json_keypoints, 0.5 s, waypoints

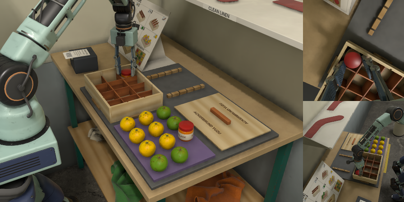R 499 350 81, 0 0 -100, 69 -72 0, 51. Base. Camera 3 -767 700, 41 74 -54, 87 -49 0
{"arm": {"points": [498.7, 349.7, 201.0, 474.1, 375.7, 81.0, 523.6, 324.2, 81.0]}, "base": [0.0, 0.0, 0.000]}

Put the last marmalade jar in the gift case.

{"arm": {"points": [498.3, 348.1, 221.8, 473.5, 374.9, 101.8, 524.0, 322.3, 101.8]}, "base": [-0.1, 0.1, 0.000]}
